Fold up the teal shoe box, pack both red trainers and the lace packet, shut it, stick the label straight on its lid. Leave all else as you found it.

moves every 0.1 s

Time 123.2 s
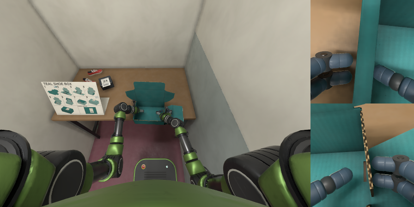C556 R518706367498559580600504500022t500480629i512519631m488519631e556659240 L457712368500591542600502496022t500520629i512481631m488481630e443658259 E500557

hold
R501495499t500496501i500504500m500504500
R501487499t500487501i500512500m500513500
R500473499t500481508i500517507m500518507
R500460499
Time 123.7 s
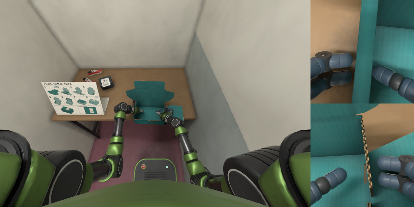C556 R518703367497559581600504500042t500470632i512529632m488529633e556659239 L457712368500591542600502496022t500520629i512481631m488481630e443658259 E500557

R500450499i500509506m500509506
R502445497500499499500
R507449490497496495500
R514456481494492489500
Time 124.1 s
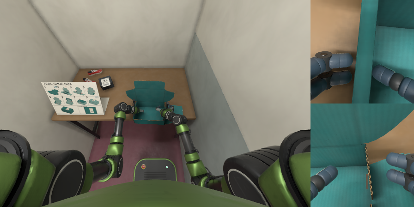C556 R518687367497559580600503502060t500461637i512537638m488538638e556658238 L457712368500591542600502496022t500520629i512481631m488481630e443658259 E500557

R525466466489485480500
R535475454485480472500
R541484446486475465500
R543492445489472461500
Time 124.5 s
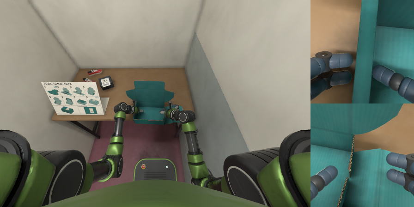C556 R527678355499569572596479521060t500460637i512537638m488538639e556658235 L457712368500591542600502496022t500520629i512481631m488481630e443658259 E500557

R540502449495469459500
R536510455501467459500
R532516460505466460500
R529521465508465461500
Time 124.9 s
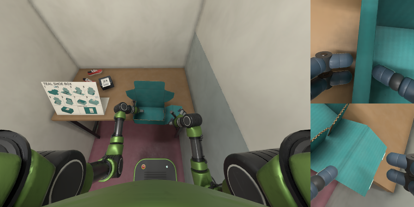C556 R537679342505570571572448546060t500460637i512537638m488538639e556657227 L457712368500591542600502496022t500520629i512481631m488481630e443658259 E500557

R521529473509468463500
R512537481509471465500
R503545490509476469500
R497547496508480473500
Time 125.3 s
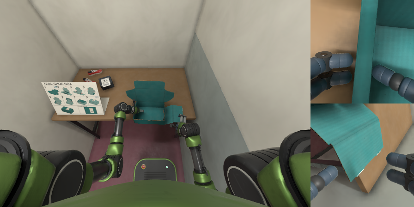C556 R544690334505560580523421557060t500461637i512537638m488538639e560653215 L457712368500591542600502496022t500520629i512481631m488481630e443658260 E500557

R495536499506486481500
hold
hold
hold
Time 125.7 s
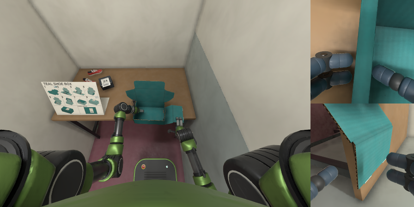C556 R542698334504555584503416555060t500461637i512537638m488538639e563652214 L457712368500591542600502496022t500520629i512481631m488481630e443658260 E500557

hold
hold
L500488499
L501475499
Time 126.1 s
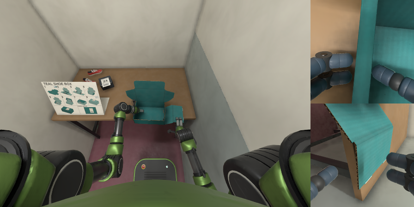C556 R542699334504555584502416555060t500461637i512537638m488538639e563652214 L457711368500591542600502496022t500520629i512481631m488481630e443658260 E500557

L501460499
L501451499
L500445499
L503445498499500500500
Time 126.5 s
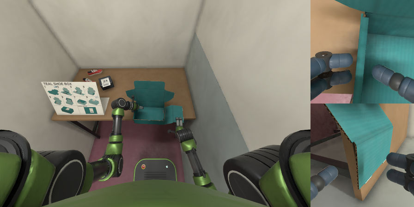C556 R542699334504555584503416555060t500461637i512537638m488538639e563652214 L458696368500591542600502496022t500520629i512481631m488481630e443658260 E500557

L518457491493500500500
L537474484487501499500
L550493478482501499500
L553511477482501499500
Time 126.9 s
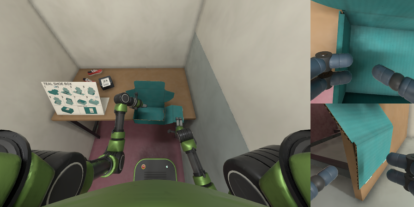C556 R542699334504555584503416555060t500461637i512537638m488538639e563652214 L468688364501595530600501495022t500520629i512481631m488481630e444658264 E500557

L540535482486501499500
L524555489
L510564494496500499500
L503563496
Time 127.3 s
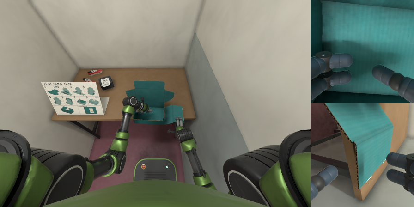C556 R542699334504555584503416555060t500461637i512537638m488538639e563652214 L476704360501598520600500495022t500520629i512481631m488481630e446658265 E500557

L501553498
L500541498
L500526499
hold
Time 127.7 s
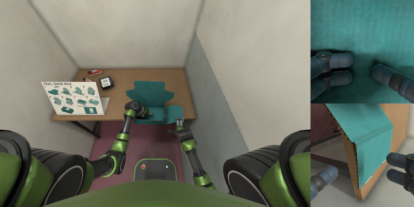C556 R542699334504555584503416555060t500461637i512537638m488538639e563652214 L476716360502598520600499495021t500520628i512481631m488481629e446658264 E500557

Lt500500501
Lm500500502
Lt500501501m500499502
Lt500499500i500502499m500500501
R500501502 Lt500498499i500503499m500501501
R503505507501500500500
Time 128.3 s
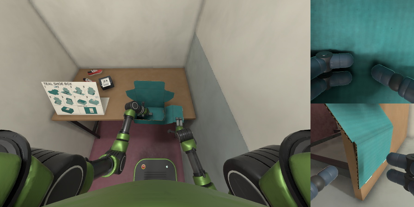C556 R542699335504555584503416555060t500461637i512537638m488538639e563652215 L476716361502598520600499495021t500519628i512482630m488481629e446658265 E500557

R506509514502500500500
R507507523
R506503528 L500504498
R504497528 Lt500500501
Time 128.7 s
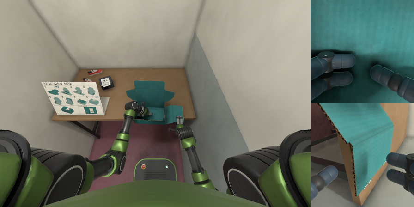C556 R544701340504553585503415553060t500461637i512537638m488538639e560654218 L476716361501598520600500495018t500518627i512484630m488482628e446658265 E500557

R502493523
R498485515 Li500499500
R494477508 Lm500500502
R489472506 Lt500501501
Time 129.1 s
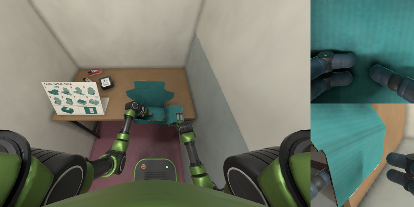C556 R544697346504553585503415553060t500460637i512537638m488538639e559656224 L476716360502598520600499495018t500518627i512483630m488482628e446658265 E500557

R486469507
R484470513
R482471517499500501500
R479472519499501502500t500501500
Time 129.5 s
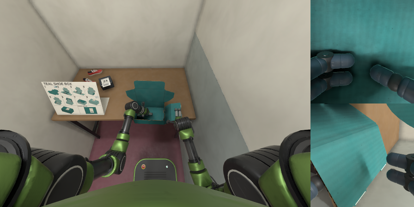C556 R540688350504553584503415553060t500460637i512537638m488538639e559657229 L476716361502598520600499495018t500518627i512483630m488482628e446658265 E500557

R476474519498502503500
R474476518497503504500
R472478516495503505500
R471481513495503506500
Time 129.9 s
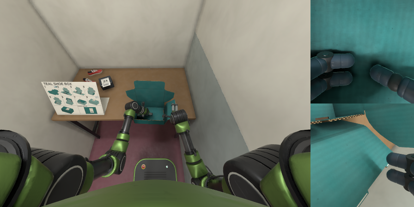C556 R532681355504556583507417555060t500461637i512537638m488538639e557659240 L476716360502598520600499495018t500518627i512483630m488482628e446658265 E500557

R472485511494504507500
R473489509493506509500
R476492508492509512500
R481496507491511514500
